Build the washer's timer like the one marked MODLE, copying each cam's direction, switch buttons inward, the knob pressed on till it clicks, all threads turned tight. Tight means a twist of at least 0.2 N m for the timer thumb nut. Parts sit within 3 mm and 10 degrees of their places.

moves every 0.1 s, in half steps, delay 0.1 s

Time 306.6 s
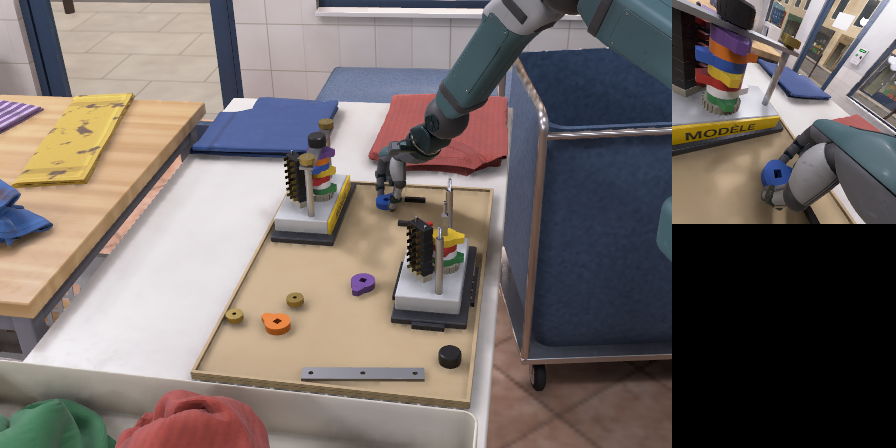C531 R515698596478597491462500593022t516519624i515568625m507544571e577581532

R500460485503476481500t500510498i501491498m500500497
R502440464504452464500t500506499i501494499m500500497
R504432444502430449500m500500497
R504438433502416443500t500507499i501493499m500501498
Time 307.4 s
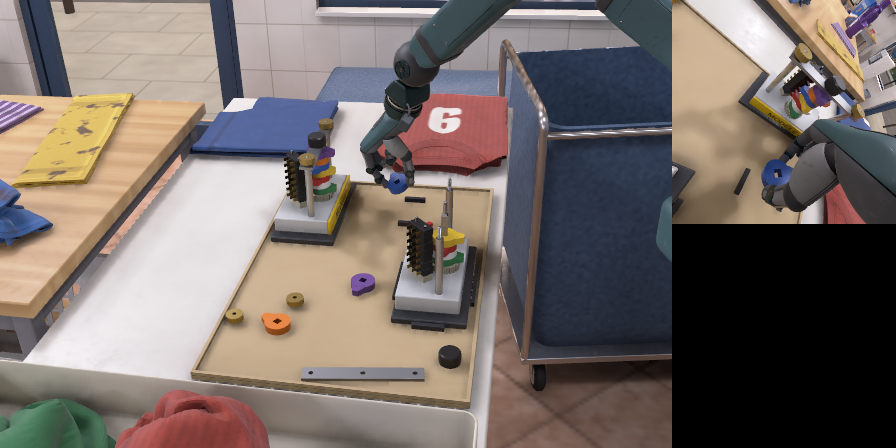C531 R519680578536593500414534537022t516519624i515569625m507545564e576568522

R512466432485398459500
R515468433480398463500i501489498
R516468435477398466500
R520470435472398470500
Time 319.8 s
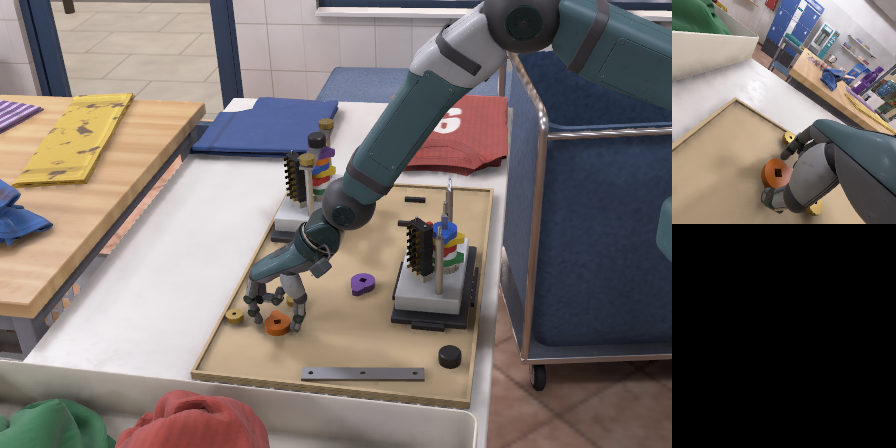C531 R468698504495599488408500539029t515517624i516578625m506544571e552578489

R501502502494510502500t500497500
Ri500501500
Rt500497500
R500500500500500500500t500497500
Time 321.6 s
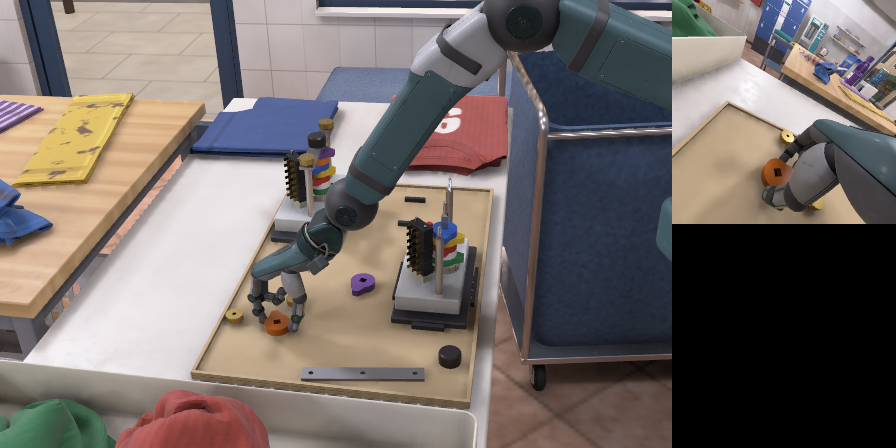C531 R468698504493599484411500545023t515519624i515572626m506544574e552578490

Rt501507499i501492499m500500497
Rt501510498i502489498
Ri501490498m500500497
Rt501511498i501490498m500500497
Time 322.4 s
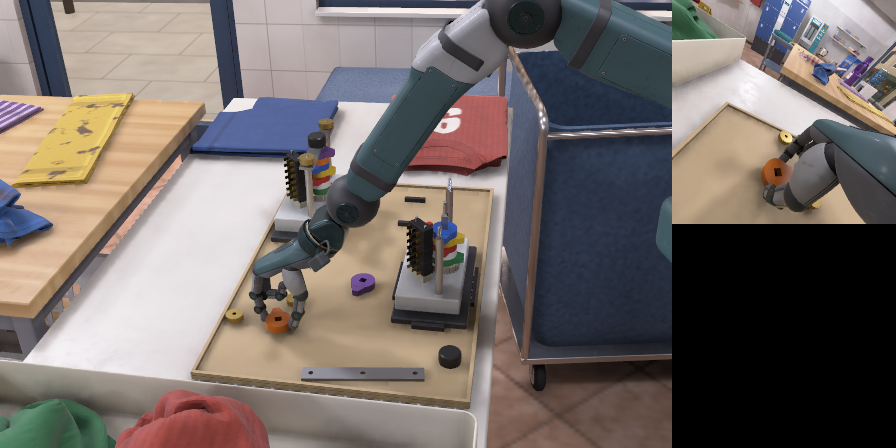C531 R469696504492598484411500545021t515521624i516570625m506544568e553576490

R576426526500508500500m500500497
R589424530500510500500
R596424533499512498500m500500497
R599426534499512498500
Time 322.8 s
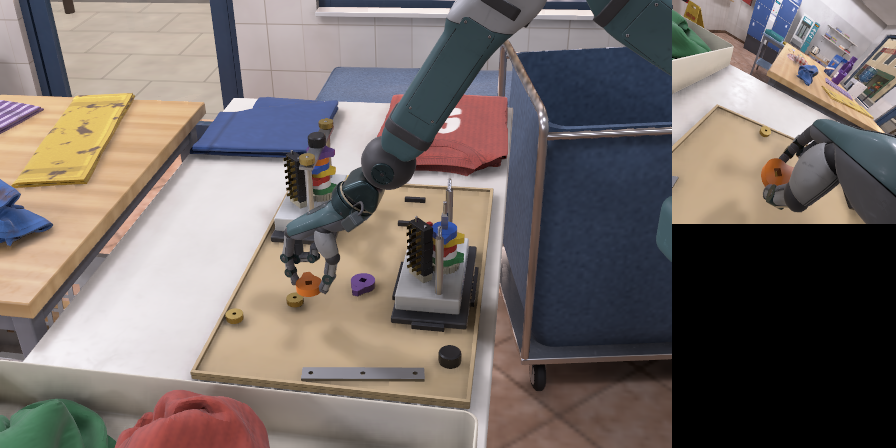C531 R483682509491598485413499550021t515521624i516570625m506544565e565560491

R600430536499514498500
R603432537499514498500m500501499
R605436538499516498500
R607438537500518500500
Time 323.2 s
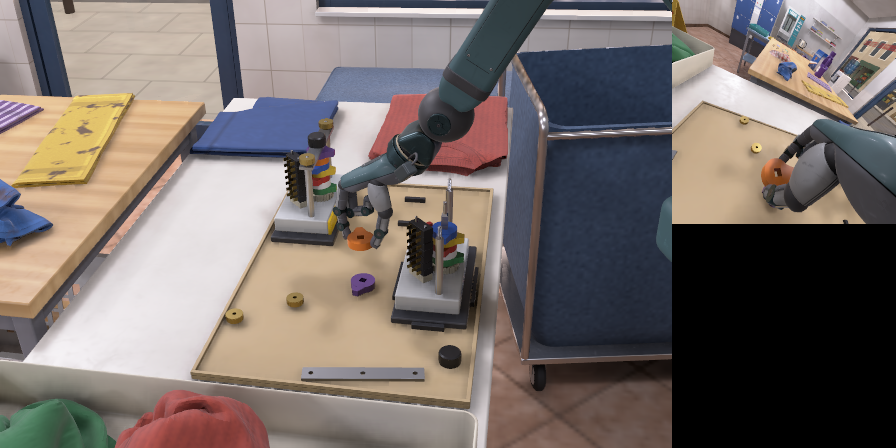C531 R504667516489598486419500558021t515521624i516570625m506544563e583544490

R607446537500518500500
R605458538501518497500
R586480533501516497500
R558504523499512498500
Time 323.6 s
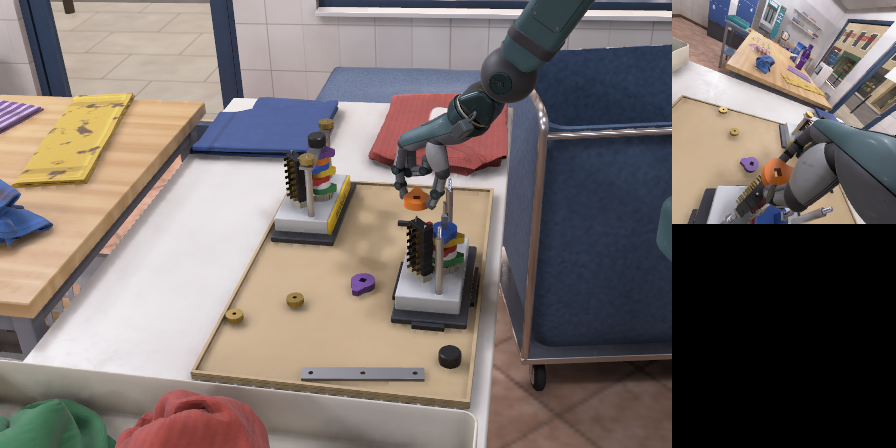C531 R526656523487598487427499568022t515521624i516570625m506545563e602535486

R532516515
R515512509499504498500
hold
R503500503
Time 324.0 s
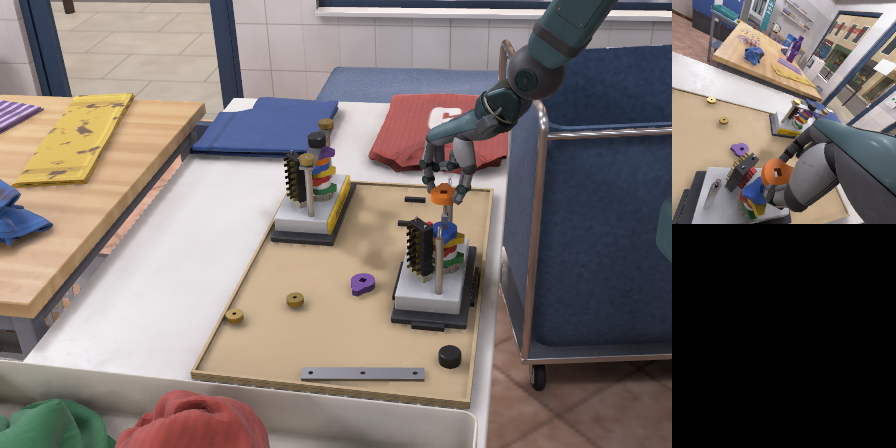C531 R534657526487598488431500573022t515521624i516570625m506545563e605534486

hold
hold
hold
R500500500t502510499
hold
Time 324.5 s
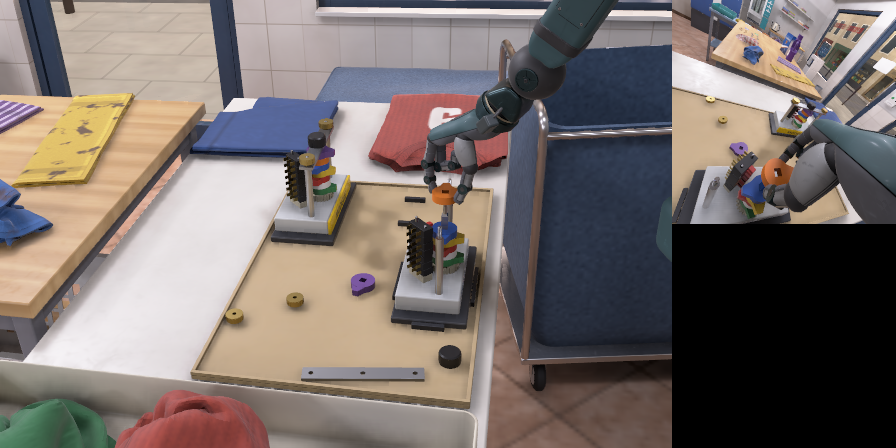C531 R534657526487598488432500573022t515521624i516570625m506545563e605534486

hold
R501502502499504503500
R502508504497508503500
R502520504497506503500
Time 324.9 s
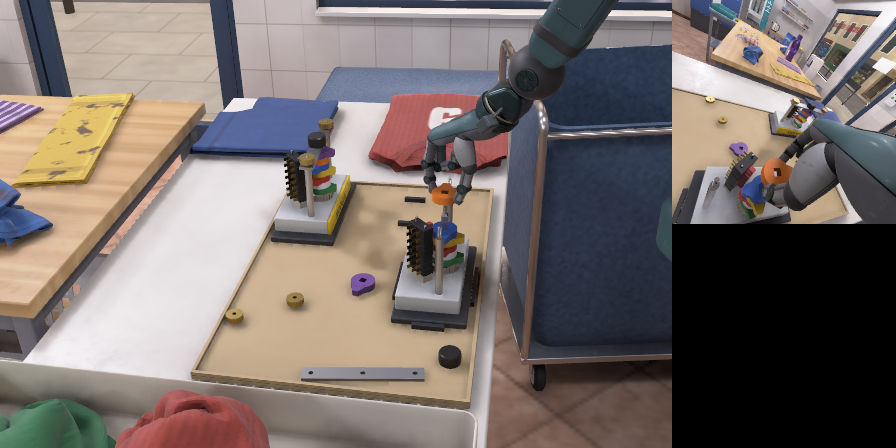C531 R534657527487598488432500574022t516521625i516570625m506545563e605534487

R501530502
R500536500
R500536500
R500538500
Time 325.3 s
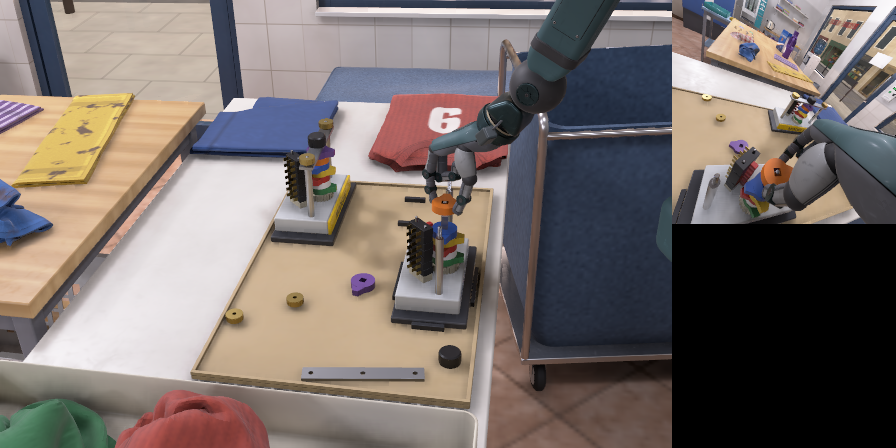C531 R534663527485598487434500575022t516521625i516570625m506545563e600536490

R500538500
R500526500
hold
hold
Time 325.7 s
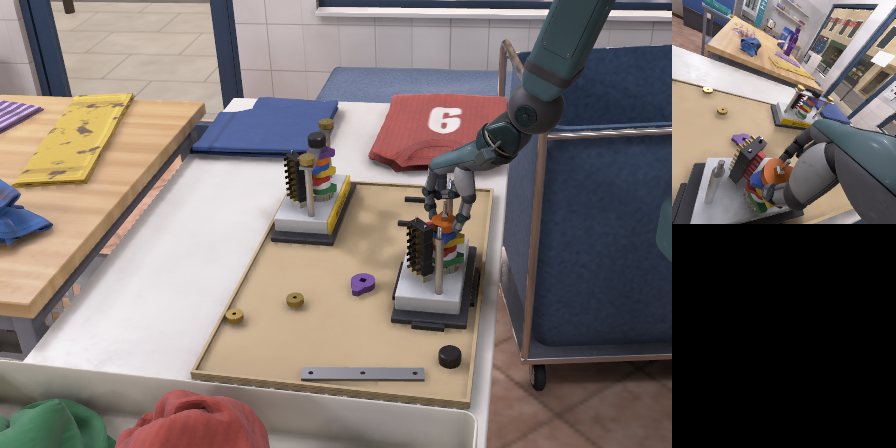C531 R534670527485598487434500575022t516521625i516570625m506545563e594539494

hold
Rt500508498i501492498
Rt500503500i500497500
Rt500499500i500501500
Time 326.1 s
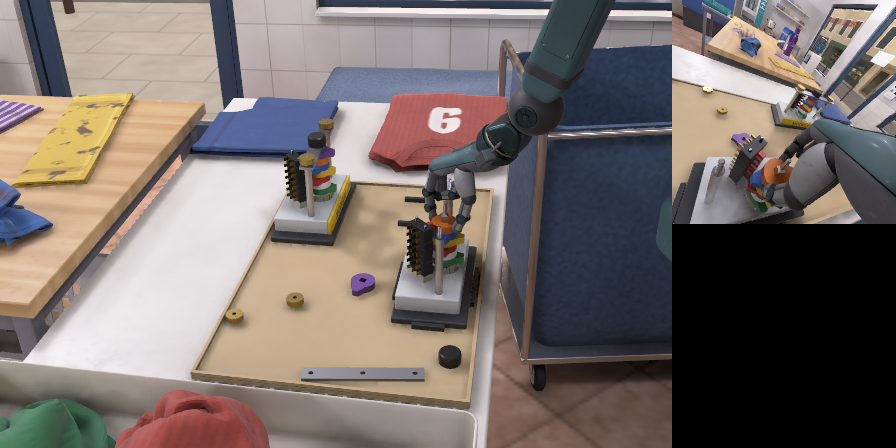C531 R534670527485598487434500575022t516521624i516570625m506545563e594539494

Rt500497500i500503500
Rt500495500i500505500
Rt500493500i500508500m500499505
Rt500496500i500506500m500498507
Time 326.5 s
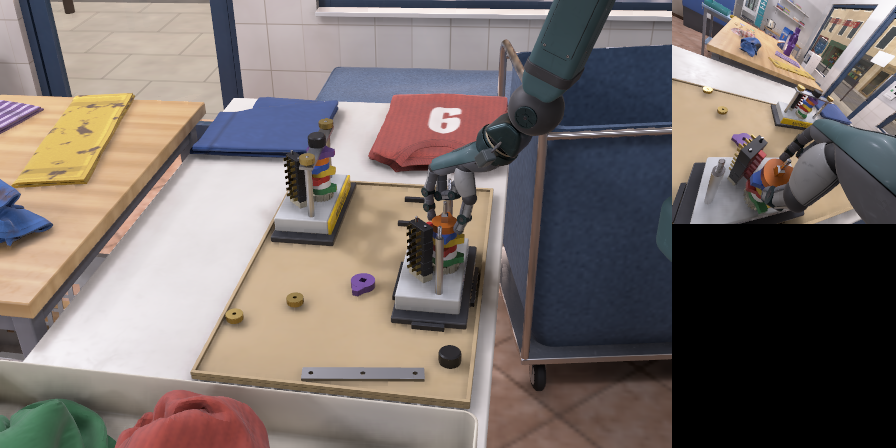C531 R534670527485598487434500575027t516517625i515574626m506545563e594539494

Rt500499500i500503500m500498508
Rm500500506
Rm500501505
R500494500
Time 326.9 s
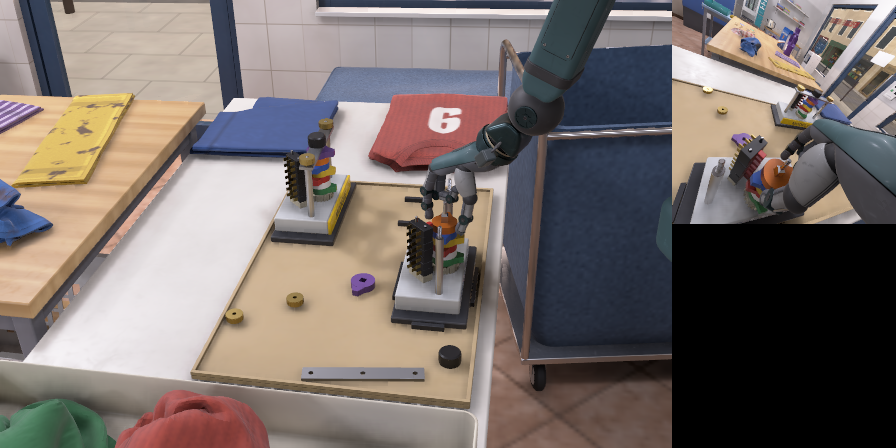C531 R534670527485598487434500575031t516515625i515579626m506543571e594539494

R498470501497504499500
R493448503488510498500
R465458509465534493500
R436484514442560486500
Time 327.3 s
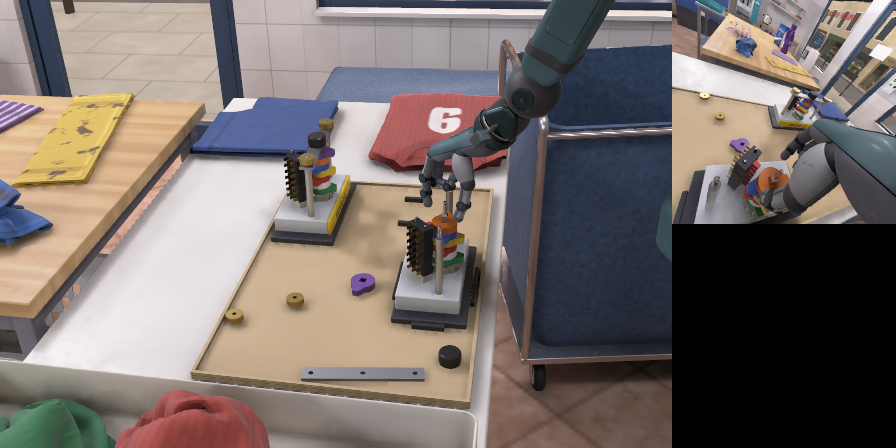C531 R533663527485597482439505579031t516515625i515579626m506544574e599537491

R426512516434580478500
R434524513438588472500
R447532507447592466500
R453536507457594460500
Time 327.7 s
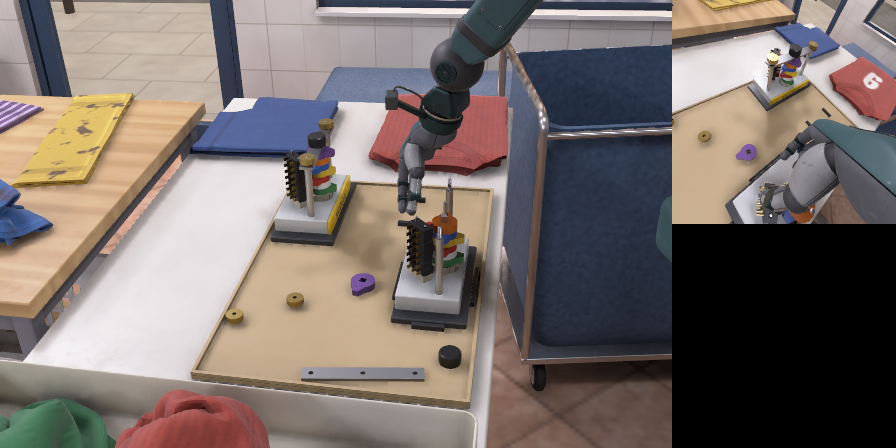C531 R518665529479584450494550587031t516515625i515579626m506544574e589542496

R456540503465596454500
R457540501476596447500
R460544497486594441500
R462550497497590436500
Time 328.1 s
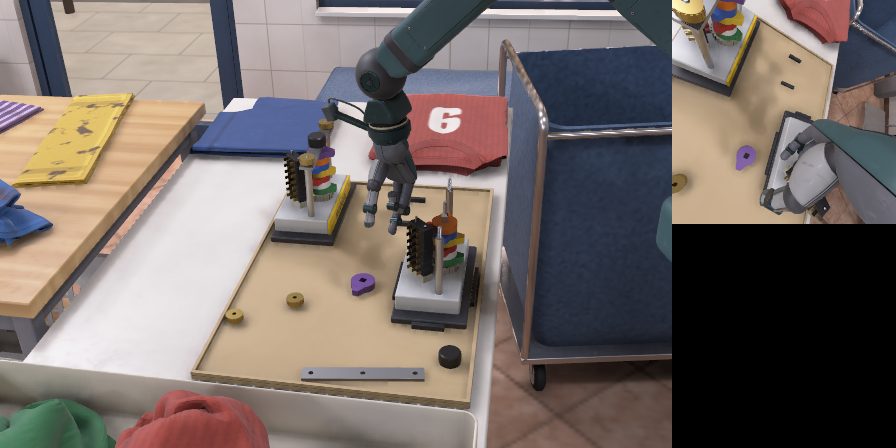C531 R509673529472581449565555552031t516515625i515579626m506544574e572558503

R464556498505582435500
R469558498514572435500
R480554498517556447500
R488546498514538461500
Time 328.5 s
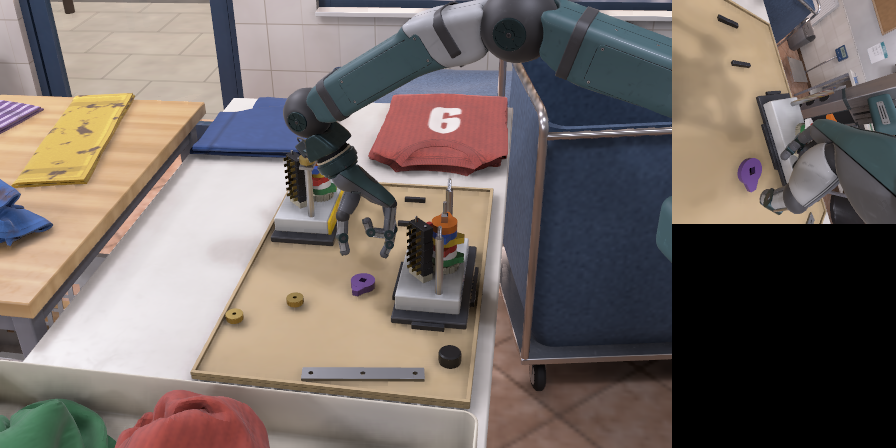C531 R503685529488593466599514505031t516515625i515579626m506544574e554588507

R496530502508520479500
R499514503505510491500
R499504503
hold
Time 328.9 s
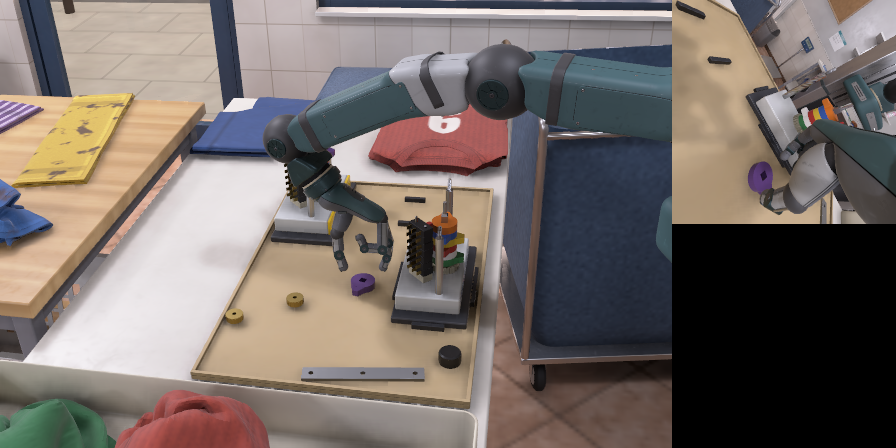C531 R502691529498596473600500492031t516515625i515579626m506544574e550607507

R500500500500500500500
hold
hold
R500514500
R500530500
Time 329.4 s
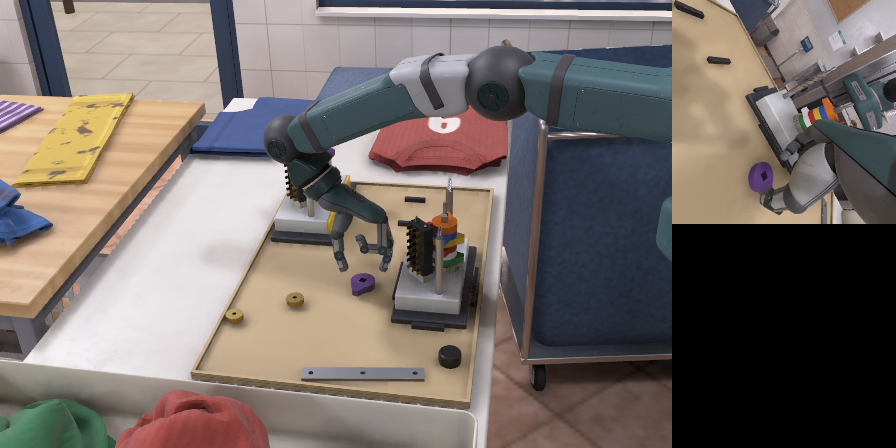C531 R502691529498596473600500492031t516515625i515579626m506544574e550608507

R500534500
R500528500
R500518500
hold
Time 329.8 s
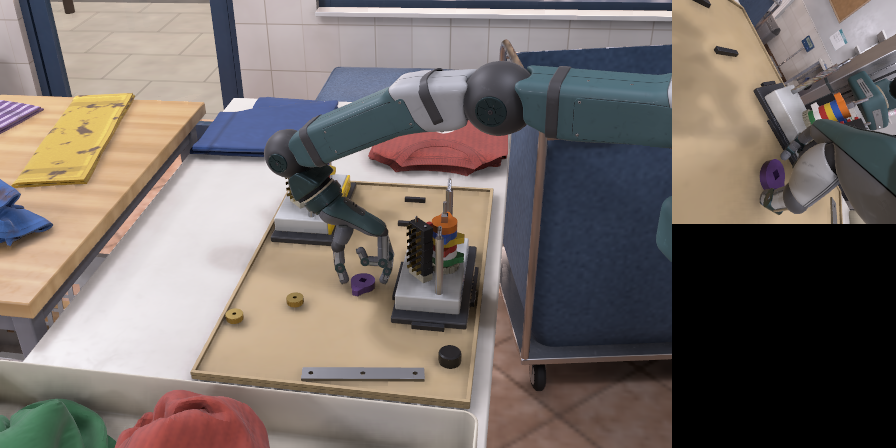C531 R502698529498596473600500492031t516515625i515579626m506544574e550613507

hold
R500500500
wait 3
R500502500
R502504499
hold
